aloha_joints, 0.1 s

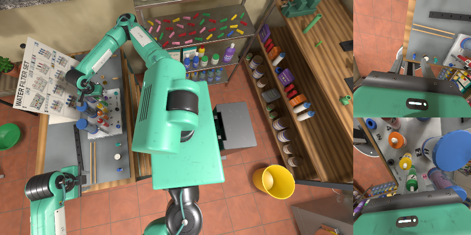R joints 71 65 -75 121 -98 93 149, 480 -312 1025, 0 -1 -100, 100 -6 0, 25. L joints 93 38 -83 121 -84 96 89, 465 118 1130, 0 0 -100, 11 -99 0, 50. Torso joints 718. Base. Camera 73 113 1836, -2 -31 -95, -99 10 -1
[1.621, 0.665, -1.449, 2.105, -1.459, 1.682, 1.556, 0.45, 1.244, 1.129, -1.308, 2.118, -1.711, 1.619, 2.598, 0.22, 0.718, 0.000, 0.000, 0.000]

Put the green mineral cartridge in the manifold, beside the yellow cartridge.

[1.621, 0.665, -1.449, 2.105, -1.459, 1.682, 1.556, 0.45, 1.241, 1.127, -1.310, 2.119, -1.715, 1.616, 2.600, 0.11, 0.718, 0.000, 0.000, 0.000]
